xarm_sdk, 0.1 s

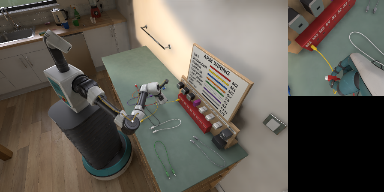R 447 -438 117, 53 45 -72, -10 -81 -58, 1, tips 16 35 124, 20 57 126, 7 46 63, -10 43 55, -22 42 51. Base. Camera -278 -900 1039, 51 47 -72, 62 -78 -6
arm.set_servo_cartesian([447.0, -437.7, 116.9, -141.0, -22.6, -24.2])
arm.set_gripper_position(9)
arm.move_thumb(15.9, 35.1, 124.1)
arm.move_index(19.6, 56.6, 125.9)
arm.move_middle(6.8, 45.5, 62.9)
arm.move_ring(-10.3, 43.3, 55.3)
arm.move_little(-21.8, 41.7, 50.5)
base.move(0.0, 0.0, 0.0)

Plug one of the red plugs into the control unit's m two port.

arm.set_servo_cartesian([455.9, -457.8, 119.9, -131.1, -16.5, -28.2])
arm.set_gripper_position(0)
arm.move_thumb(21.2, 64.5, 111.7)
arm.move_index(21.7, 26.3, 110.0)
arm.move_middle(6.8, 45.5, 63.1)
arm.move_ring(-10.5, 43.3, 55.3)
arm.move_little(-21.4, 41.7, 50.6)
base.move(0.0, -0.1, 0.0)
